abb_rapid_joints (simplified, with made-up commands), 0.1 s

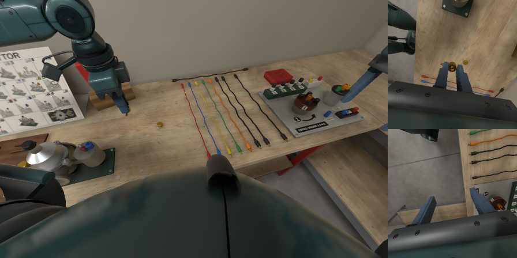R joints 118 71 -96 116 -72 105 -70, 367 -318 1101, -1 0 -100, 89 46 -1, 75. L joints 114 64 -103 124 103 -90 -4, 367 248 1035, 1 -1 -100, 89 46 1, 18. Torso joints 397. Base. Head 8 53. Camera 103 10 1317, 60 9 -80, 15 -99 0
T_ROB_R: MoveAbsJ [118.4,70.8,-95.8,115.8,-71.7,105.2,-70.0], v10, fine, tool0;
T_ROB_R: g_MoveTo 75.1;
T_ROB_L: MoveAbsJ [114.1,63.8,-103.2,123.9,103.2,-90.1,-3.5], v10, fine, tool0;
T_ROB_L: g_MoveTo 18.1;
Set_torso [397.1];
Set_base [0.0,0.0,0.0];
Set_head [8.4,52.9];

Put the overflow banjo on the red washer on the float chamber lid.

T_ROB_R: MoveAbsJ [118.4,70.7,-95.8,115.9,-71.7,105.2,-70.0], v200, fine, tool0;
T_ROB_L: MoveAbsJ [114.1,63.9,-103.2,124.0,103.2,-90.1,-3.5], v200, fine, tool0;
T_ROB_L: g_MoveTo 14.2;
Set_base [-17.3,27.9,0.0];
